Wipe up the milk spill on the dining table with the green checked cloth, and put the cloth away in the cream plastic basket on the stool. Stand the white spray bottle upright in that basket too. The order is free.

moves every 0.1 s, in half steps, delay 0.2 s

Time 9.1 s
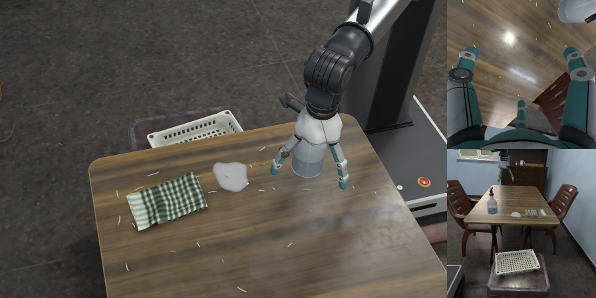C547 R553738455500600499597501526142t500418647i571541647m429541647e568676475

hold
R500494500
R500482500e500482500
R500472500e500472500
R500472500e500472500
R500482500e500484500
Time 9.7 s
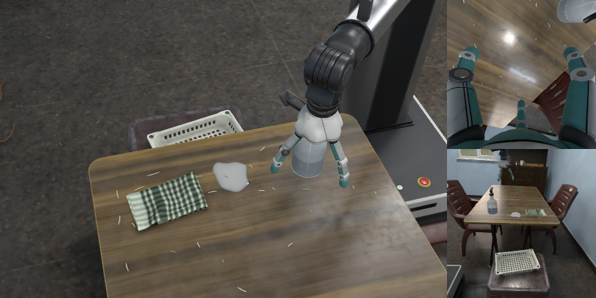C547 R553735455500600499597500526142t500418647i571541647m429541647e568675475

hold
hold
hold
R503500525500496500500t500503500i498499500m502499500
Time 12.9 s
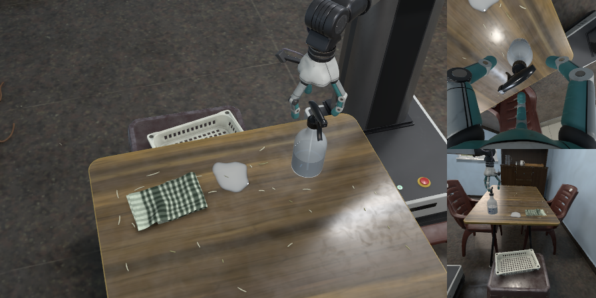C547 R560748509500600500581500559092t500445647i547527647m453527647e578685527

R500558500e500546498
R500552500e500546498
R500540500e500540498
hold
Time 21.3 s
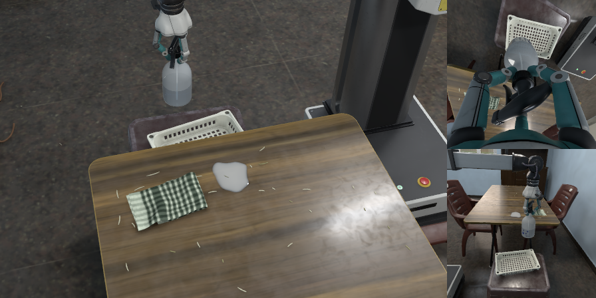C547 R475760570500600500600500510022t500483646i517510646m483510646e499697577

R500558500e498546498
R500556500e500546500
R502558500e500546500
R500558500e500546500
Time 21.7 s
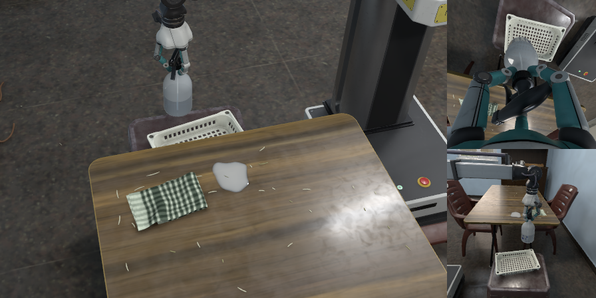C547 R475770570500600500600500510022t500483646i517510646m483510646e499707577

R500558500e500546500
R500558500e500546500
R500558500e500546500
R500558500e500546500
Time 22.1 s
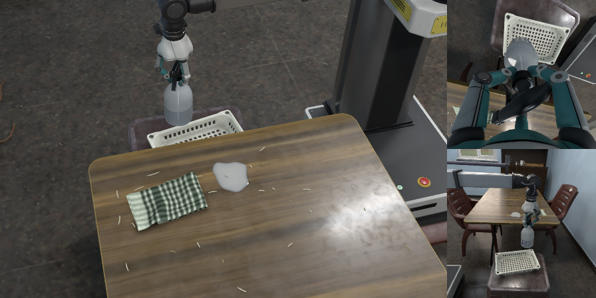C547 R475780570500600500600500510022t500483646i517510646m483510646e499717577

R502558500e500546500
R502558500e500546500
R500556500e500546500
R500556500e498546500
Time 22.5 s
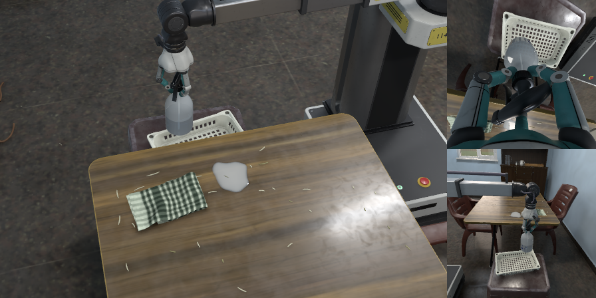C547 R475790570500600500600500510022t500483646i517510646m483510646e499727577

R500558500e500546500
R502558500e500546500
R500558500e500546500
R500556500e500546500
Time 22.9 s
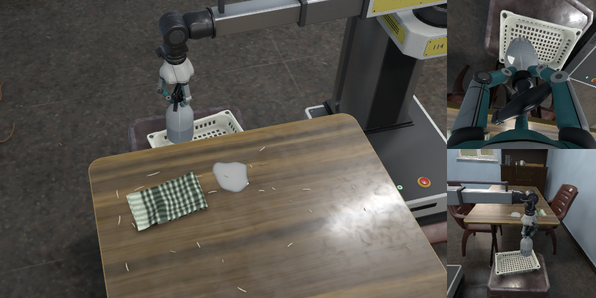C547 R475800570500600500600500510022t500483646i517510646m483510646e499737577

R500556500e500546500
R500556500e500546500
R500556500e500546500
R500552500e500546500
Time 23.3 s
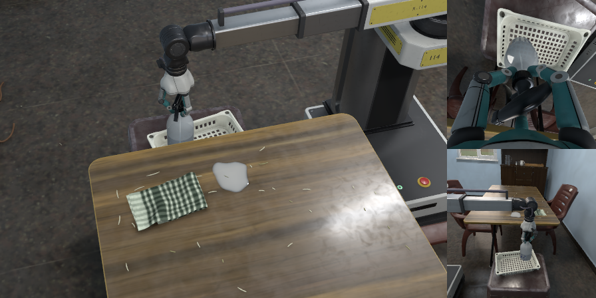C547 R475810570500600500600500510022t500483646i517510646m483510646e499747577

R502544500e500546500
R502534500e500536500
R500520500e500522500
Re500510500
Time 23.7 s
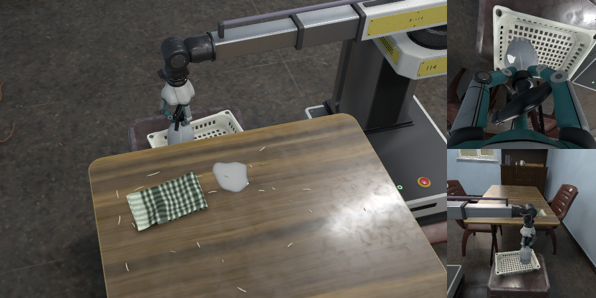C547 R475819570500600500600500510022t500483646i517510646m483510646e499757577

hold
hold
hold
hold
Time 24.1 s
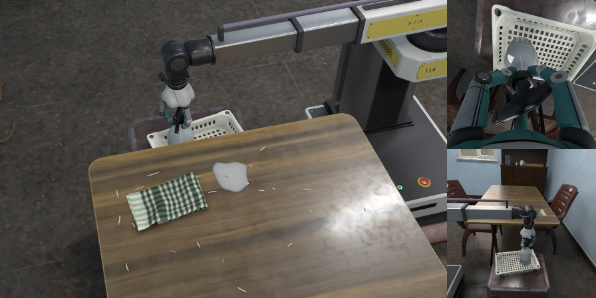C547 R475821570500600500600500510022t500483646i517510646m483510646e499760577

hold
R502500500t501520490m529485480
R502502500
R500504500
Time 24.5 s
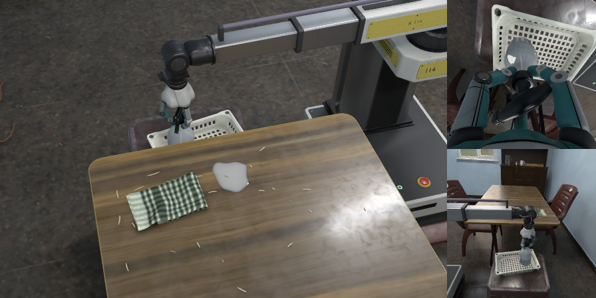C547 R475821570500600500600500510022t500483646i517510646m483510646e499760577

R500506500
R500506500
R500508500e500510500
R500508500e500512500
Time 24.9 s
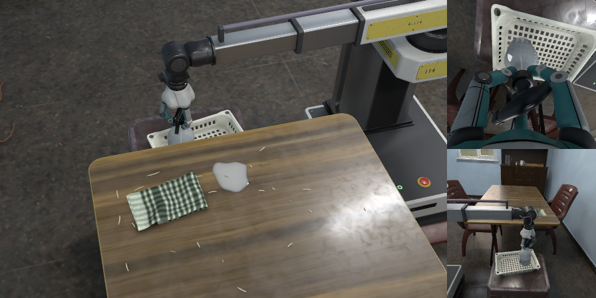C547 R475822570500600500600500510022t500482646i517510646m484510646e499761577

R500510500e500512500
R500510500e500512500
R500496500e500500500
Rt500523487i472485482m527484482e502494500
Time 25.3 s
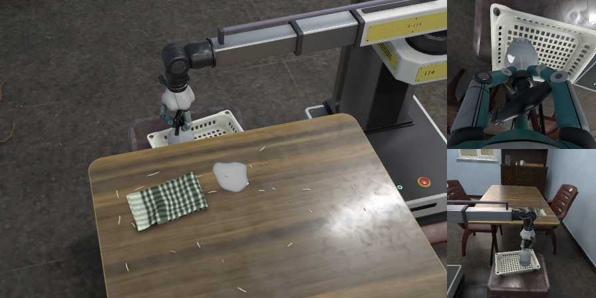C547 R475824570500600500600500510021t500482646i517509646m484510646e499762577

hold
hold
Ri471484480m527484481
hold
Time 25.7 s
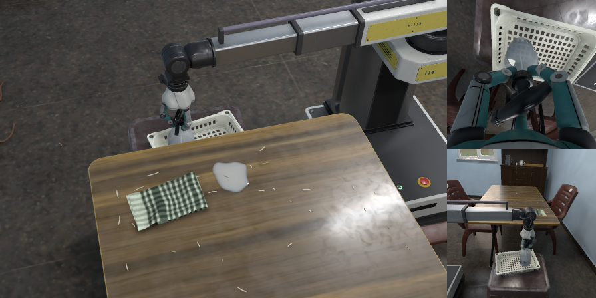C547 R475824570500600500600500510022t500482646i517510646m484509646e499762576

R500502500t500521489i474485483m525486483
Rt500510496i487493494m512493494
Rt500499500i500500501m501500500
Ri501500500m499500500
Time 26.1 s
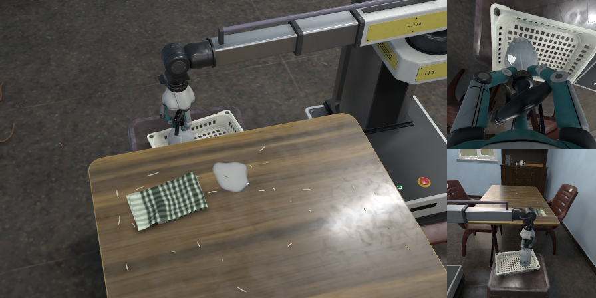C547 R475824570500600500600500510022t500482646i517510646m483509646e499762576

hold
Rt500500499i500500499m500500499
Rt500499499i501501499m499501499
Rt500495500i504503500m496503500
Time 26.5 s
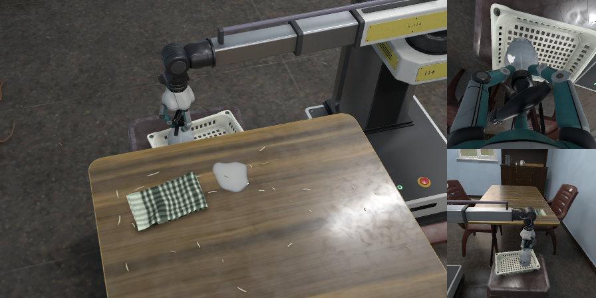C547 R475824570500600500600500510026t500480647i519510647m481510646e499762576

Rt500490500i509506500m491506500
Rt500486500i510506501m490506501
Rt500488500i510506500m490506500
Rt500490500i509506500m490506500
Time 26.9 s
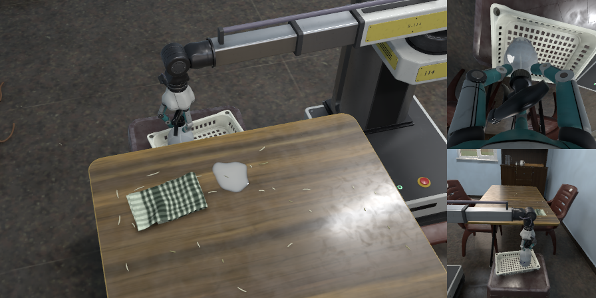C547 R475824570500600500600500510041t500472646i525514646m476514646e499762576

Rt500491500i510506500m490506500
Rt500490500i510506500m490506500
Rt500490500i510506500m490506500
Rt500493500i507504500
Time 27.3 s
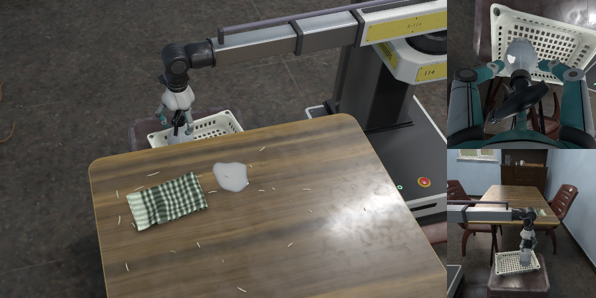C547 R475824570500600500600500510068t500458647i537521647m464521646e499762576

Rt500496500
hold
hold
hold
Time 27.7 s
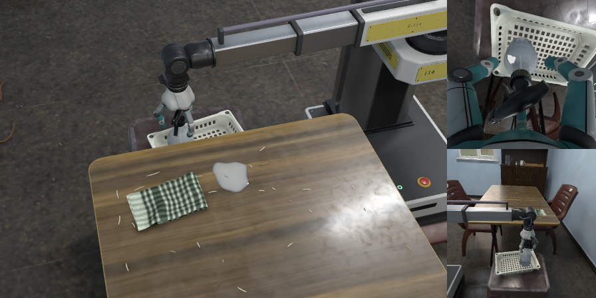C547 R475824570500600500600500510086t500449647i544526647m456526646e499762576

R500498500
R500490500e500490500
R500478500e500478500
R502462500e500464500
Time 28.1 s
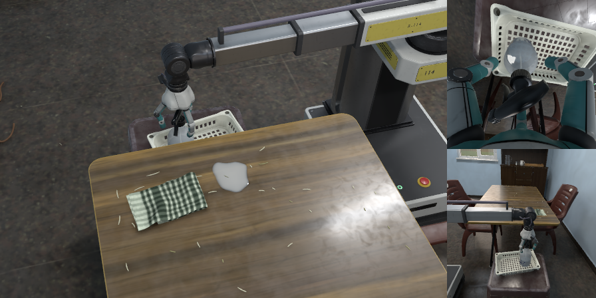C547 R475824570500600500600500510087t500449647i545526647m455526646e499762576

R502450500e500456500
R500440500e500452500
R500440500e498454500
R500440500e500454500
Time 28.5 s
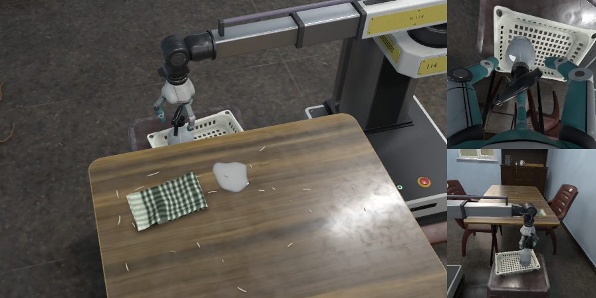C547 R475817570500600500600500510087t500449647i545526647m455526646e499756577

R500440500e500454500
R500442500e500454500
R500442500e500454500
R500440500e500454500
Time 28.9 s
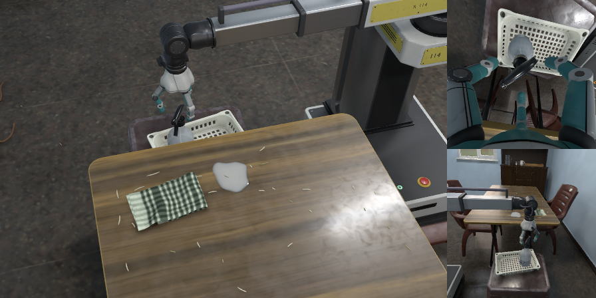C547 R475806570500600500600500510087t500449647i545526647m455526646e499746576

R500440500e500454500
R500440500e500454500
R500444500e500454500
R500456500e500456500
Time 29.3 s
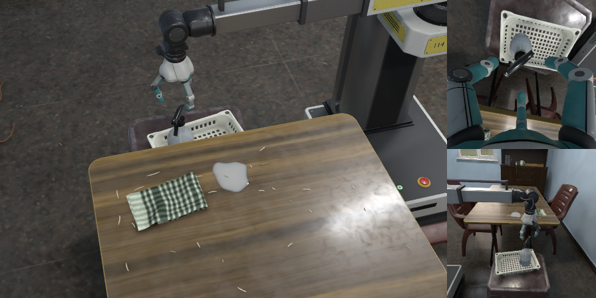C547 R475796570500600500600500510087t500449647i545526647m455526646e499736576

R500472500e500472500
hold
hold
hold
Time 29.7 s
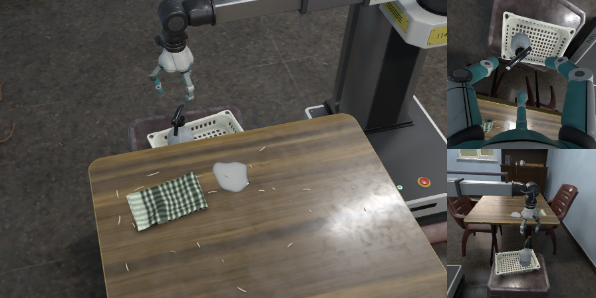C547 R475788570500600500600500510087t500449647i545526647m455526646e499727577

hold
R501500474500498500500t500502500i499499500m502499500
R503500444500496500500t500505500i496497500m505497500
R504500414500494500500
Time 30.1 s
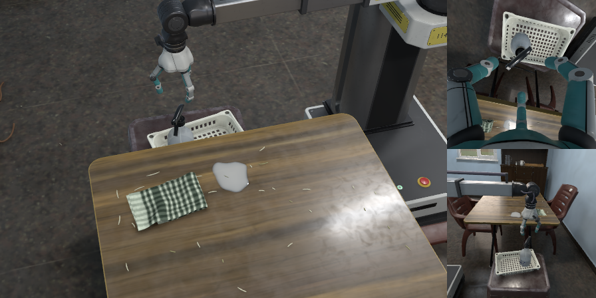C547 R475789570500600500600500510087t500449647i545526647m455526646e499727577

R506500400500492500500t500501500i499499500m502499500
R505500392500492500500t500507499i491495499m509495499
R505500390500492500500t500501500i499500500m501500500
R505500390500492500500i499500500
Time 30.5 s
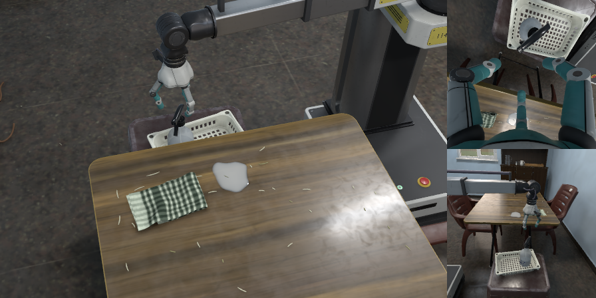C547 R476789551500600500599500515078t500453647i542524647m460523646e499727563

R505500390500490500500
R505500390498492500500i501501500
R505500390498492500500
R505500390500492500500
